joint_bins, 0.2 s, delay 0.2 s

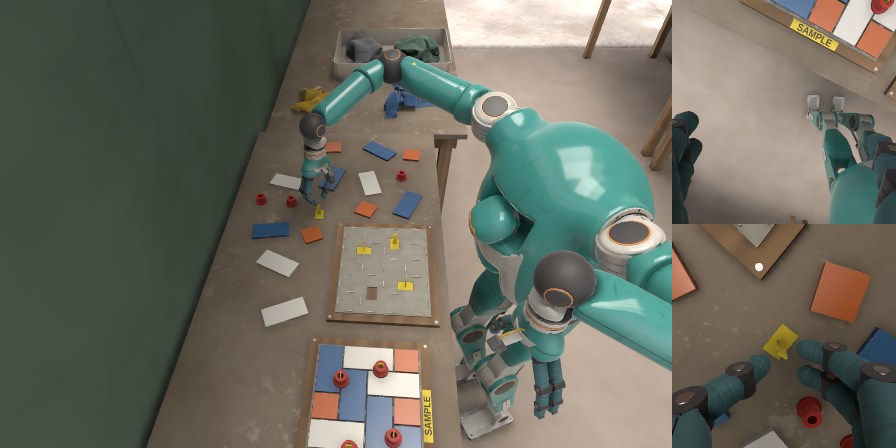R joints 83 84 -79 95 101 -73 6, 479 -380 81, 4 8 -100, 93 37 7, 20, tips 0 -19 145, 12 18 146, -12 18 147. L joints 83 101 -43 121 -62 105 -43, 322 346 285, 0 0 -100, 0 -100 0, 126, tips 0 75 145, 12 -74 147, -12 -74 147. Torso joints 475. Base. Camera 677 599 995, -17 -67 -72, -95 29 -5

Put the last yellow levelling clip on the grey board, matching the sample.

128 128 128 128 128 128 127 40 128 128 128 128 128 128 128 128 128 128 128 128 128 128 128 128 255 128 128 128 128 128 128 128 128 128 128 128 128 128
